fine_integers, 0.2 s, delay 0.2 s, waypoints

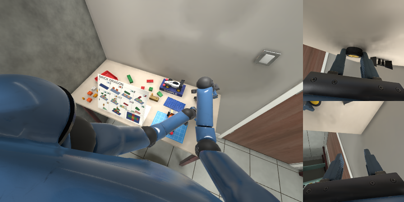R 696 -147 212, 52 -43 -74, 79 56 23, 52. L 633 -135 21, 60 -45 -66, 60 80 0, 37. Base. Camera 94 29 837, 50 23 -83, 41 -91 0
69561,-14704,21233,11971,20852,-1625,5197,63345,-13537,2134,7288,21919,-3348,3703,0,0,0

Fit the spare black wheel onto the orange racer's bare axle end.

69017,-14708,20833,12920,20846,-667,5597,63369,-13539,2995,7295,21924,-3339,110,-4,-12,-2
